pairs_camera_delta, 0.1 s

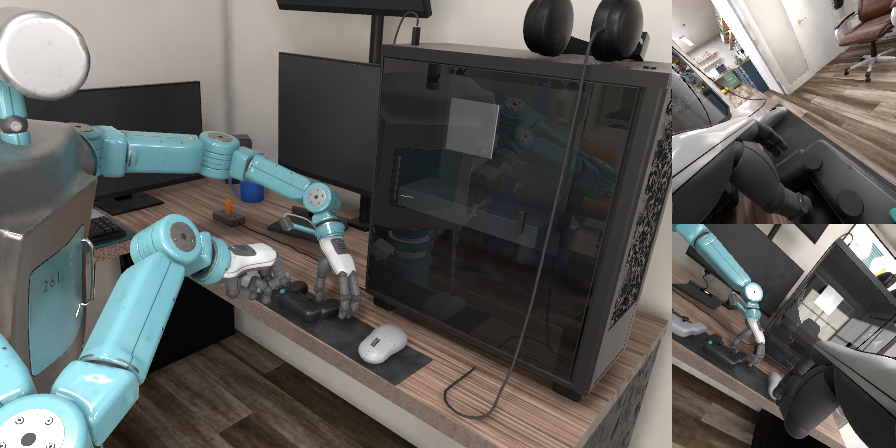R -113 119 883, 18 77 62, 76 -51 41, 0, tips 21 44 81, 17 48 124, 6 44 74. L -9 166 1141, -16 96 21, -61 -27 74, 71, tips 15 -4 124, 21 -90 125, 4 -90 125. Camera 602, 4 -93 -37

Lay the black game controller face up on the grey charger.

R: position x=-11 y=-9 z=+50 rotation rx=+2.6 ry=-4.3 rz=-5.1 thumb thumb_x=+0 thumb_y=+0 thumb_z=+0 index index_x=+0 index_y=+0 index_z=+1 middle middle_x=+0 middle_y=+0 middle_z=+0 | L: position x=+0 y=+0 z=+0 grip=+1 thumb thumb_x=+0 thumb_y=+0 thumb_z=+0 index index_x=+0 index_y=+0 index_z=+0 middle middle_x=+0 middle_y=+0 middle_z=+0
